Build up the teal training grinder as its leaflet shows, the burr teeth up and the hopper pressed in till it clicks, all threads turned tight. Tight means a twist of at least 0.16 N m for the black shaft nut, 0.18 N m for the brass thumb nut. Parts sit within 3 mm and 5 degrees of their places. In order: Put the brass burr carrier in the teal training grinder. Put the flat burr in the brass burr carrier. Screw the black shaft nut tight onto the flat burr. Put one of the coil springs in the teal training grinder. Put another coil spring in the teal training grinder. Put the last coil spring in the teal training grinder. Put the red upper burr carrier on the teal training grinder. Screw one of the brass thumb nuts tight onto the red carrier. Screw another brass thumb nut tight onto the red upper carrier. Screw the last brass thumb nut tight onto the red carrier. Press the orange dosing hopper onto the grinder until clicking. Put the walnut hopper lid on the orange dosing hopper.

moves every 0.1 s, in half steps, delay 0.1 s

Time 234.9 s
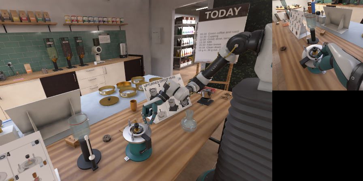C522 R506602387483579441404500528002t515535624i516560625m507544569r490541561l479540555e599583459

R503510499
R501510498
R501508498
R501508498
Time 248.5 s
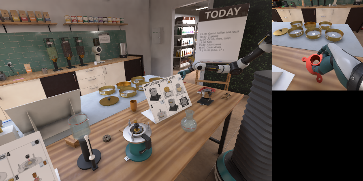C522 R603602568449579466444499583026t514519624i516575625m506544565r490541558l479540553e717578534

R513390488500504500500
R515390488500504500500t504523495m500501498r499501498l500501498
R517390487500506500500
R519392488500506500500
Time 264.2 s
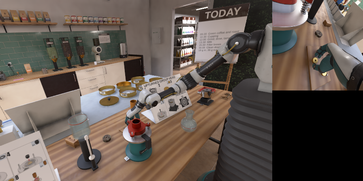C522 R483638428500600500403500476030t515525625i524570625m506569625r490540566l479539559e584576454

R503504499
hold
Rm501501500
hold
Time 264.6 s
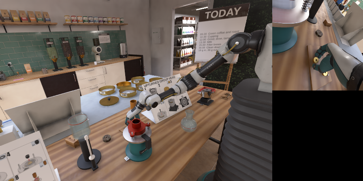C522 R483639428500600500403500476029t515525625i524570625m506568625r490540566l479539559e584576453

hold
Rt500506500i500496500m500497501
hold
Ri500496500m500496500
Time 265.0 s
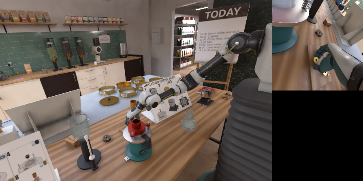C522 R483639428500600500403500476025t515527625i524568625m506567625r490540566l479539559e584576454

Rt500505500i500496500m500495500
Rt500501500i500496500m500495500
Ri499500500m500498500
Rt501506498i499499499m500499499r500500499
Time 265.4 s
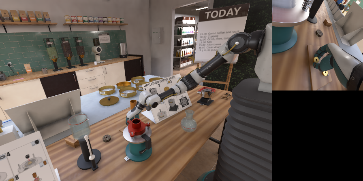C522 R483639428500600500403500476019t514529625i524564625m506562626r490540566l479539559e584576453

Rt502511497i499498499m500498498r500500497l500500498
Rt502514496i499495499m500496498
Rt501512497m500495498r500500497l501500497
R503488499i499493498r500500497
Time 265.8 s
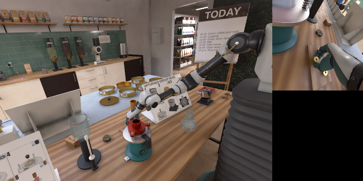C522 R483639428500600500403500476018t515532624i523565625m506563625r490540564l479539558e584576453

R503462499t501510497r500500497l501501498
R500434494500496500500r500500497l500500498
R499410478500486500500
R499398461500478500500t501511497i500495499r500500497l500500498
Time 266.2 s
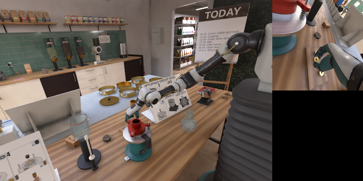C522 R483629427500600500404500473017t515532624i523565625m506563625r490540560l479540555e583571459

R497392450500472500500
R496392447500470500500
R497392445500468500500r500501498l500501498
R495396443498470499500
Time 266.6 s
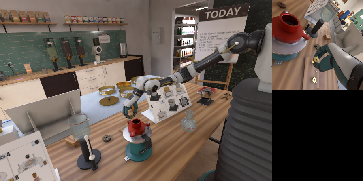C522 R482610418500600500410500456017t515532624i524565625m506563625r490540558l479540553e578565462

R496402435499470497500
R496416428501470498500i499494498r499501499l500501499
R499448416500472500500
R499480421500476500500
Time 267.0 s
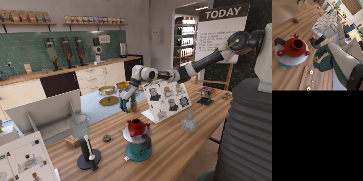C522 R481591402500600500423500436017t515532624i524565625m506563625r490541556l478542551e569563450

R501510449500486500500r500502499
R503522480500494500500
R503522499
R504510501
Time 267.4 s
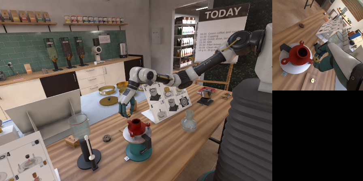C522 R481595395501600500428501431017t515532624i524565625m507563625r490543556l478542551e568567443

R502502501
hold
hold
hold
